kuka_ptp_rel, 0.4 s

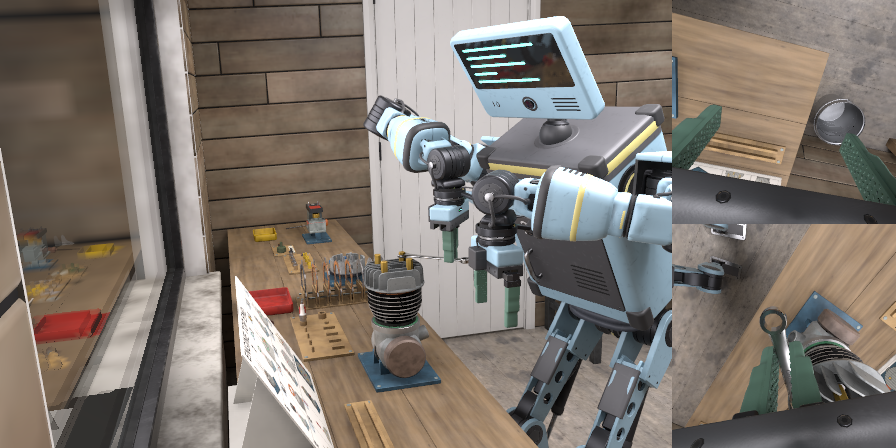R joints 150 20 -109 115 117 -73 148, 384 -52 281, -2 -1 -100, 89 45 -3, 12. L joints 121 43 -83 102 95 -98 40, 505 206 265, 0 -1 -100, 34 94 -1, 110. Torso joints 403. Base. Camera 1253 959 672, -49 -84 -23, -86 51 -6

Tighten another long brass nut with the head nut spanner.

R: PTP_REL {A1 -0.17, A2 -0.98, A3 -0.53, A4 -2.19, A5 0.52, A6 -0.08, A7 3.12}
R: GRIP(0.2)
